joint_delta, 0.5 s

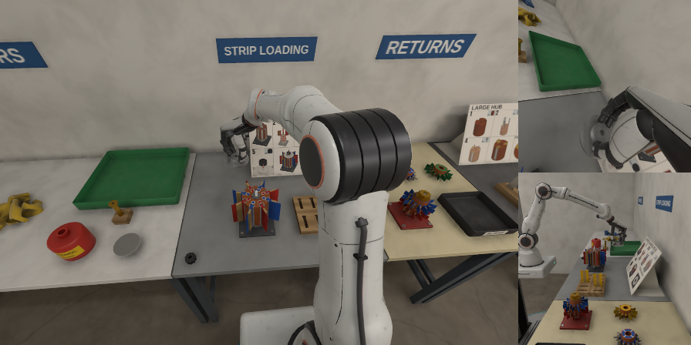R joints -9 20 94 18 41 -57, 702 184 209, 2 0 -100, 80 59 2, 39, tips 21 33 177, 33 93 178, 9 94 178, -15 61 79, -31 59 72. Torso joints 505. Base. Camera 24 150 756, 72 -6 -69, -9 -100 0

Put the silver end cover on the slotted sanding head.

R525325621456582490485t501513498i499494498m500493498r500500500l501500501
